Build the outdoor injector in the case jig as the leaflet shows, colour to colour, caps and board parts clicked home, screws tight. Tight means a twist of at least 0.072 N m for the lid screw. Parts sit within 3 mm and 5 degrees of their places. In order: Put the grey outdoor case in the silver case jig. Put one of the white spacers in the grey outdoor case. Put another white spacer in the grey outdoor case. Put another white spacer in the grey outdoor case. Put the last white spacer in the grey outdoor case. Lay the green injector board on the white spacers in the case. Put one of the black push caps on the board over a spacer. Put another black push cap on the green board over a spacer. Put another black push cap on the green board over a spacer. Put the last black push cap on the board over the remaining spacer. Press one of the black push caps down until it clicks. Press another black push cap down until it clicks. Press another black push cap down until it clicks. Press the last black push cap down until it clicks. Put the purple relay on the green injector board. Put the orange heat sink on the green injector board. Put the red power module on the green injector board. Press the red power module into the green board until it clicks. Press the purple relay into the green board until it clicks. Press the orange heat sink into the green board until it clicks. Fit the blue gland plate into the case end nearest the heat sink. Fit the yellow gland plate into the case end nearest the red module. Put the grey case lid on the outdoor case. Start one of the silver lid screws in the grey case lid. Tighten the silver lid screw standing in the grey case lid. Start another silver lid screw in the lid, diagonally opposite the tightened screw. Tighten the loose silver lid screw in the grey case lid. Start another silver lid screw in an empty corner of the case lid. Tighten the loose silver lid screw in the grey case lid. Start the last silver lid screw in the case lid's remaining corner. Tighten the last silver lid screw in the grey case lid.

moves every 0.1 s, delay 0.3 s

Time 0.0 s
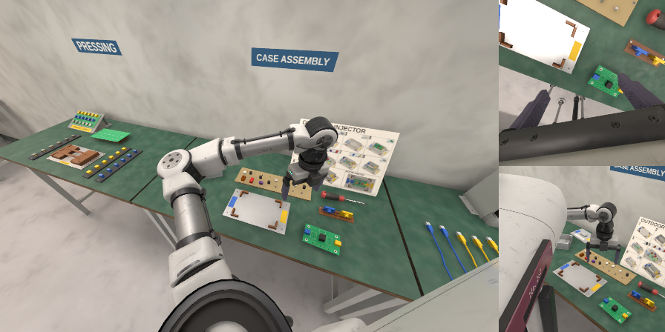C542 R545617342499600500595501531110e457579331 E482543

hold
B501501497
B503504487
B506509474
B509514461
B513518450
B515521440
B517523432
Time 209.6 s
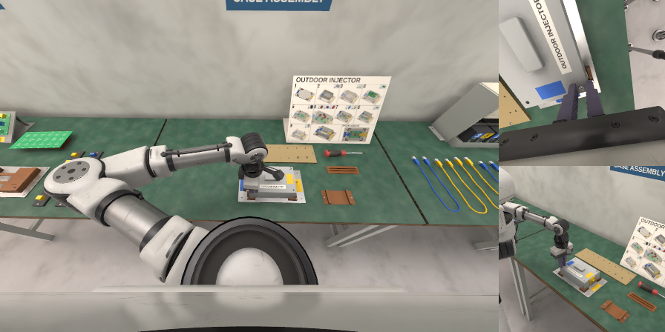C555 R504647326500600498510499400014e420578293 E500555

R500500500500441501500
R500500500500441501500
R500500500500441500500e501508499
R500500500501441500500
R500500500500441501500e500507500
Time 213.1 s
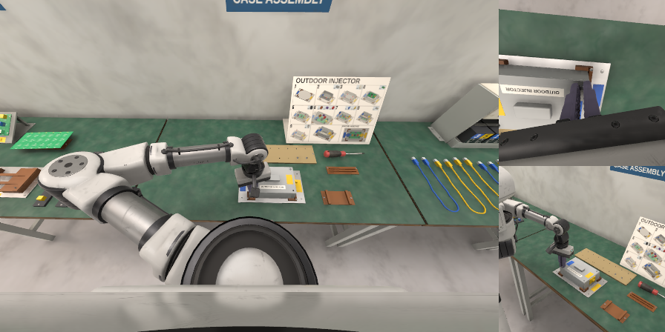C555 R504648325499600498400499492007e421574295 E500555

R500500500500540500500
hold
R500500500500485500500
R500500500500458500500
R500500500500444500500e498505498
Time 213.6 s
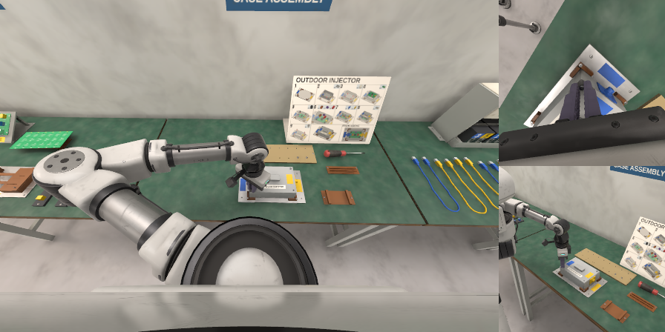C555 R504647325499600499423500564013e421571295 E500555

R500500500501441500500
R500500501501441501500
R500500500500441501500e499504500
R500500500500441500500
R500500500500441500500
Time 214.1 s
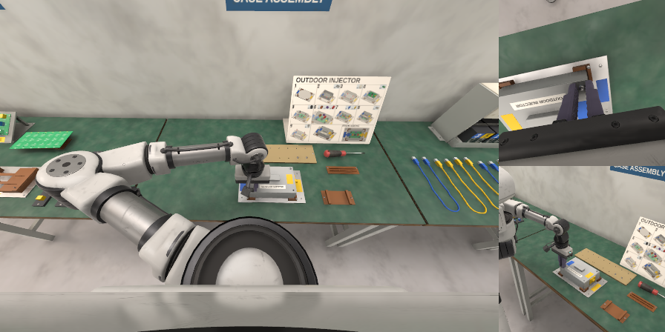C555 R504647326499600499402499480013e421574294 E500555

R500500500500441500500e501504500
R500500500500441501500
R500500500500441501500
R501500500500441500500
R500500500500441500500e499507499
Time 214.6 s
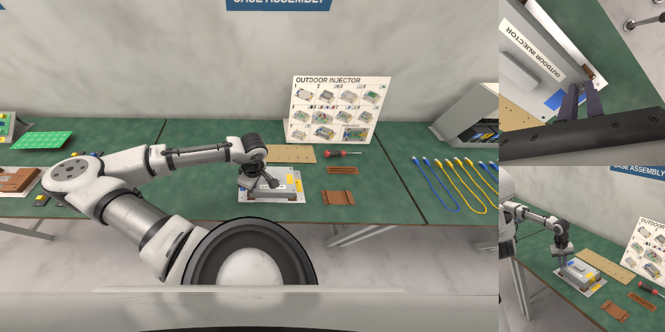C555 R504647326499600499468498405013e421577294 E500555

R500500500500441501500
R500500500500441501500e499503500
R500500500500441501500
R500500500500441500500
R500500500500441500500
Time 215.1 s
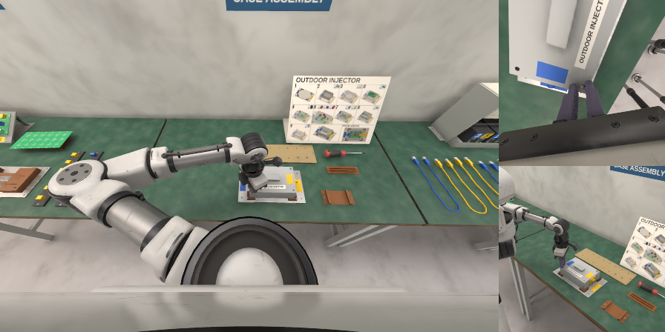C555 R504647326500600499566499425013e420580294 E500555

R500500500500441500500e501508499
R500500500500441501500
R500500500500441501500e500506500
R500501500500441501500
R499500500500441501500
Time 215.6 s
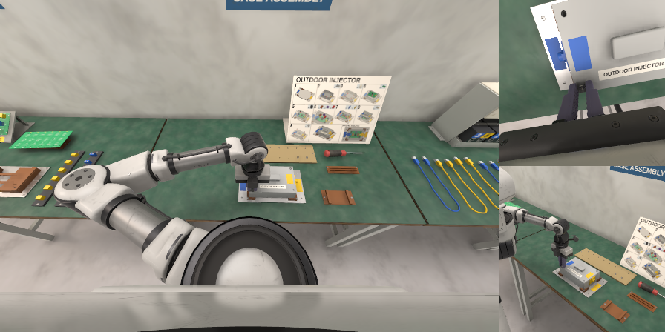C555 R504647326499600499595501530013e420584293 E500555

R500500500501444500486e500508498
R500500500501460500500
R500500500500479500500
R500500500500492500500
hold
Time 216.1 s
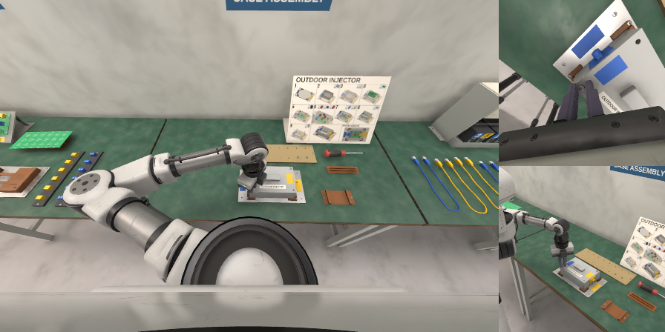C555 R504647326499600499541501591008e420588293 E500555

hold
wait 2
R500500500500523500500
R500500500500547500500e501491502
R500500500500558500500
R500500500499559500500
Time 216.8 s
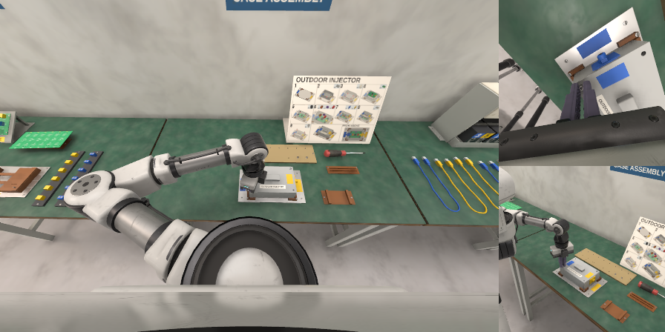C555 R504647326499600499544501590007e420588292 E500555

R500500500499559500500e500491502
R500500500499559499500
R500500500500559499500e500490500
R500500500500559499500
R500500500500559500500
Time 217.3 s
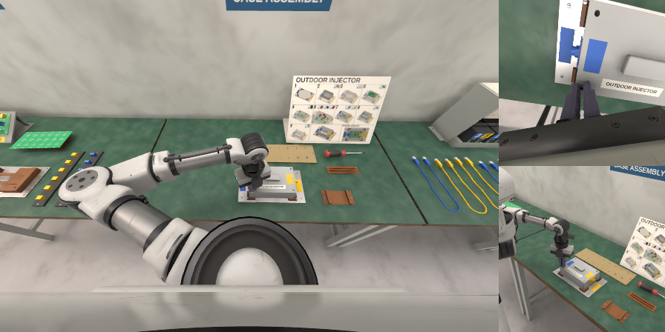C555 R504647326499600499598501518007e420583293 E500555

R500500500500559500500e500491502
R500500500500559500500
R500500500500559499500
R500500500500559499500
R500500500500560500500e500491501
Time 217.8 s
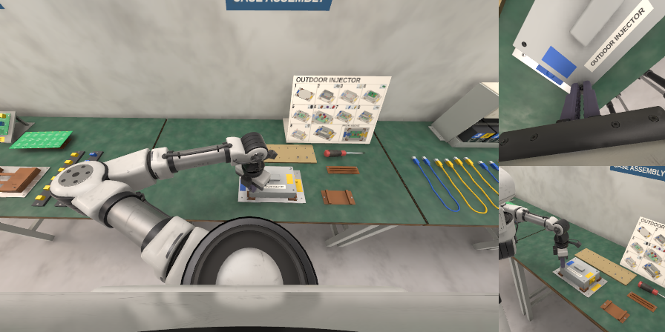C555 R504647326499600499565499424007e421579294 E500555

R500500500500560500500
R500500500500559500500
R500500500500559499500e501494500
R500500500500560500500
R500500500499560500500
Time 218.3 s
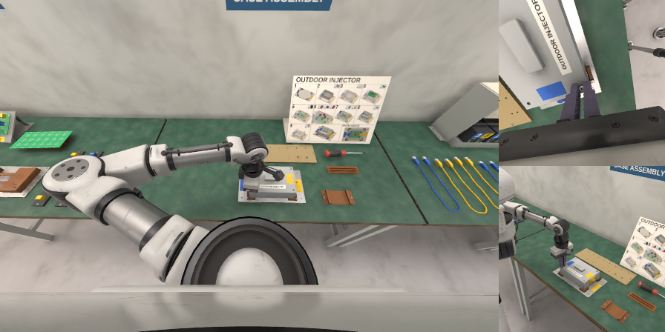C555 R504647326499600499457499410007e421576294 E500555

R500500500499559500500e500496501
R500500500500559499500
R500500500500560499500e499493499
R500500500500560500500
R500500500500556500511
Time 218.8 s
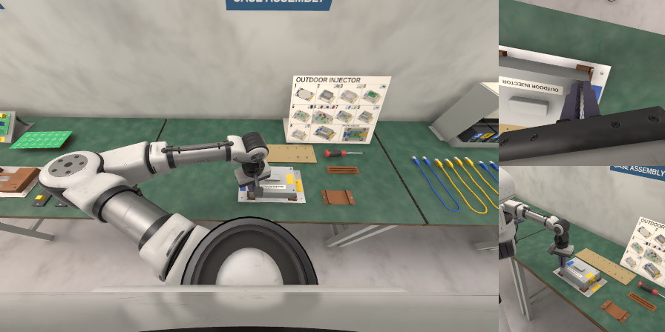C555 R504647326499600498402499481007e421573294 E500555

R500500500500540500500
R500501500500522499500
R500501500500509500500
hold
R500500500
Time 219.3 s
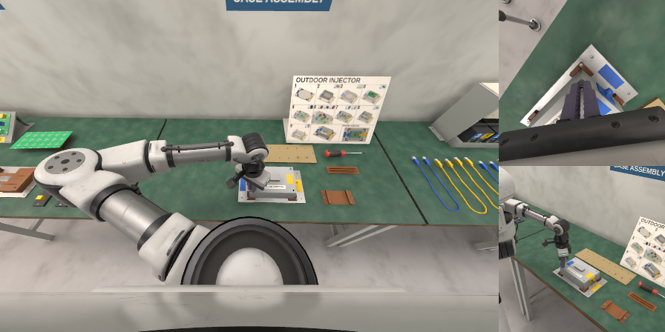C555 R504647326499600499423500564007e421572294 E500555

hold
hold
hold
R500491500
R502483501500498500500e500487499
R510483508500487500500
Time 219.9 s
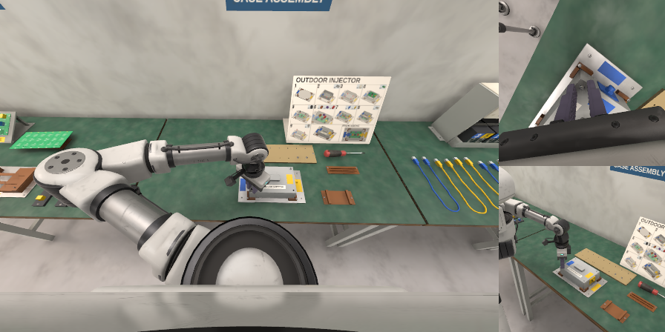C555 R504647325499600499426500567018e421572295 E500555

R520490518500474499500
R530496527500462499500
R536499531500454500500e529500543
R539500533500451500500e535498544
R539500534500450500500
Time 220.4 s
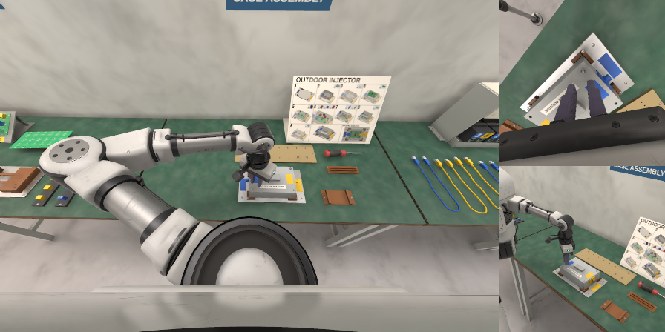C555 R511641332500600499408500540018e427569303 E500555

R539499534501450500500
R539499534501449500500e537501533
R539500534501449500500e538500530
R539501534500450500500e538500527
R537508532500450500500e540506525
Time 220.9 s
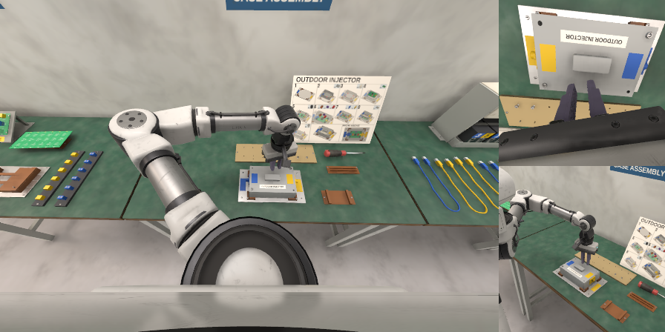C555 R533641351500600499416499446018e446569323 E500555

R535516531500450500500e539510522
R533525529501450500500e537515519
R530528527501452500500e536516516
R525527522500462500500
R520521517500474500500
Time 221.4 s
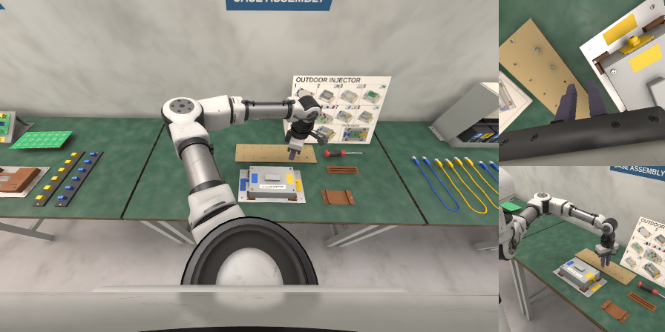C555 R550647365499600499480499402018e466573336 E500555

R511511510500486499500
R504504504
hold
hold
R499506499501501501500
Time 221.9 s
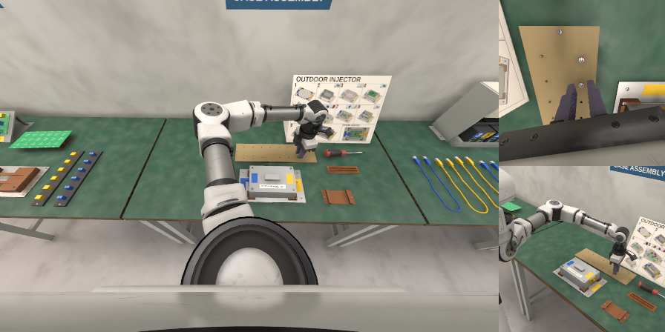C555 R559655373500600499522499402018e477579339 E500555

R499511499501501501489
R500511499
R500506501
hold
R500501500500500500497
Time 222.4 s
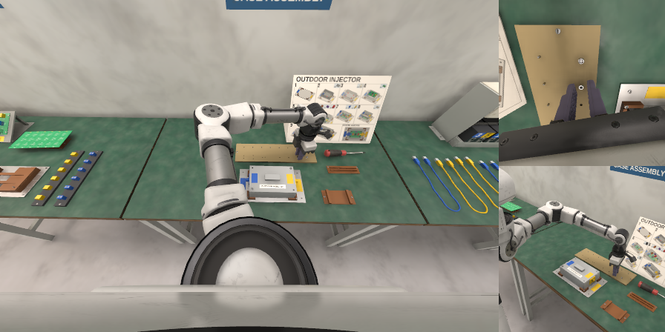C555 R559658372499600500521500402017e477580340 E500555

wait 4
R500492500
R499483498500498500500
R497475491500487500500
R495472483500475500500e489478496
R493466475500463500500e485475494
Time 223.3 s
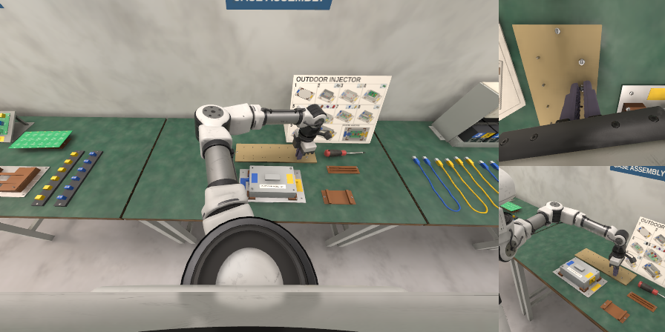C555 R559657372499600500521500402008e476579339 E500555

R490463469500456500500e480473491
R488472461499453500500e477478489
R486484455499452500500e477481488
R485494450499452500500e477487488
R484499448499451500500e479489488
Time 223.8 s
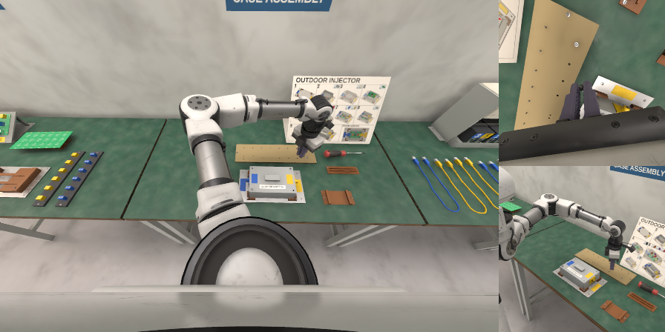C555 R555641361499600500570501428008e468568336 E500555

R483501447499451500500e481490488
R484503449499453500500e483491489
R487508458499463500500e487495492
R491512469499475500500
R495510483499487500500
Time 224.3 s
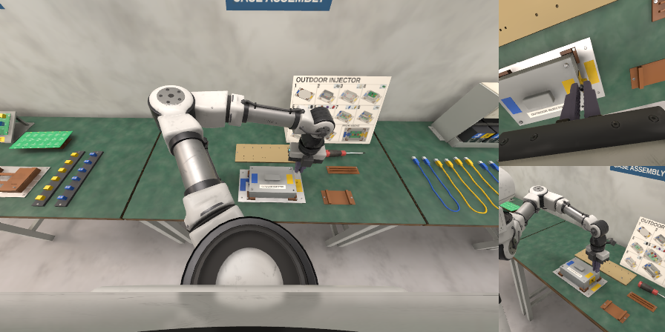C555 R547639335500600500600500506008e458562330 E500555

hold
hold
hold
hold
R500503500
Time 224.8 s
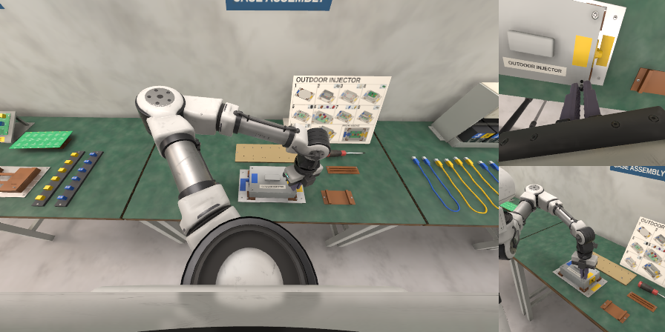C555 R543642324500600499593500537008e456562329 E500555

R500506500
R500508500
R500508500
R500506500
hold
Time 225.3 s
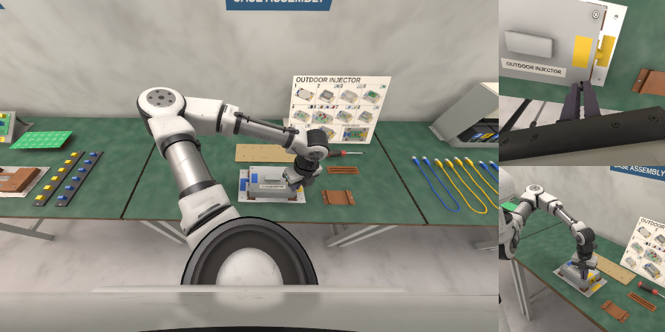C555 R543644324500600499593501537008e456563329 E500555

hold
hold
R500501500500507500500
R500503500500516500500
R500503500500527500500e502500501
R500501500500537500500
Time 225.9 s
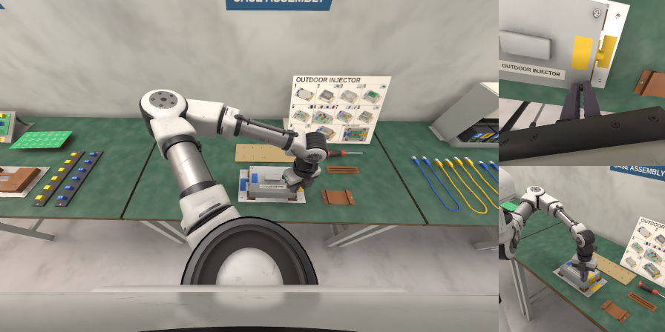C555 R543646324500600499593500536008e456564329 E500555

R500500500501547500500
R500500500501554500500e499500500
R500500500500558500500
R500500499500559500500e501498500
R500500500500559500500
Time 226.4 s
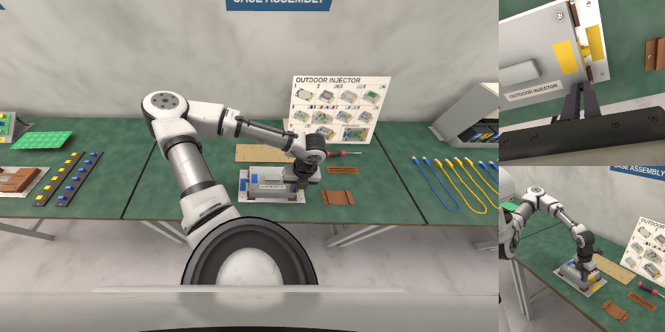C555 R543647324500600500594500465008e456565330 E500555

R500500500500559500500e499498500
R500500500500559500500
R500500500500559499500e499499499
R500500500500559499500
R500500500500559500500e499498500
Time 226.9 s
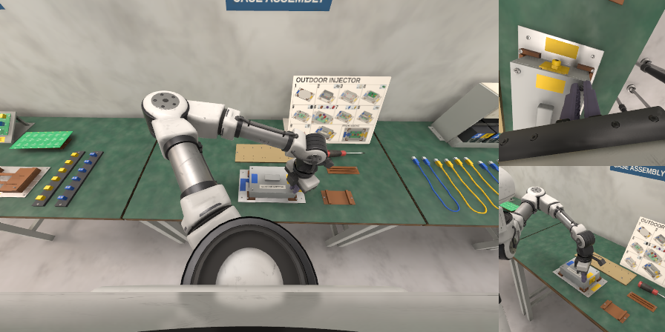C555 R543647324500600499527499404008e456565330 E500555

R500500500500559500500
R500500500501559500500e499498500
R500500500501559499500
R500500500500559500500e501499501
R500500500500558500500
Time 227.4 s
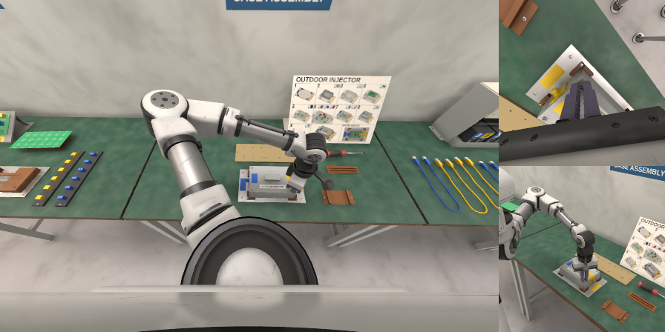C555 R543646324500600499430499429008e456565330 E500555

R500500500500559500500e499497500
R500500500500559499500
R500501500500559499500e499499499
R500501500500559499500
R500501500500556500506
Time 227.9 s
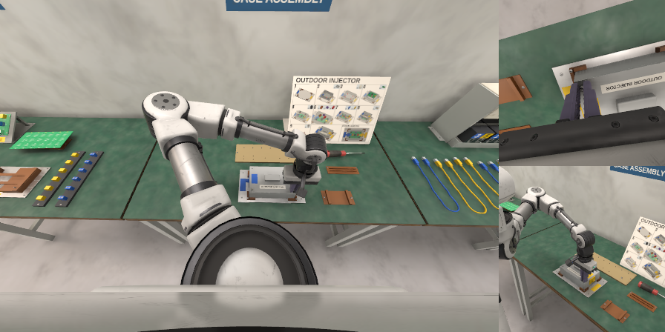C555 R543647324499600499406500535008e456565330 E500555

R500501500500540500500e502500501
hold
R500501500500485500500
R500501500500458500500e498500499
R500500500500444500500
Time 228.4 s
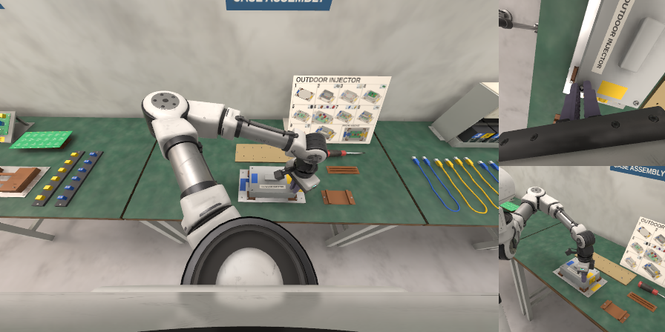C555 R543647324499600499457501590008e456565330 E500555

R500499500500441500500
R500499500500441500500e500499500
R500500500500441501500
R500500500500441501500e501498501
R500500500500441500500
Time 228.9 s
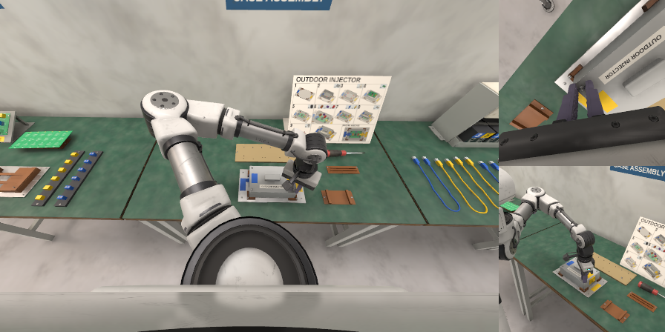C555 R543647324500600499403500523014e456565329 E500555

R500500500500441500500e498498499
R500500500500441500500
R500500500499441500500
R500500500499441500500e500500500
R500500500500441501500
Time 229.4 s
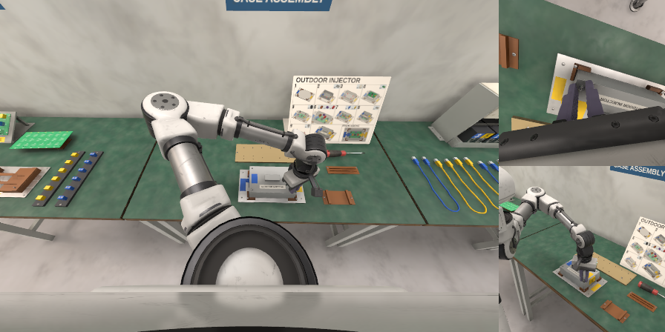C555 R543647324500600499432499427014e456564330 E500555

R500500500500441501500e503498501
R500500500500441500500
R500500500500441500500e500499500
R500500500500441500500
R500500500499441500500e499499499
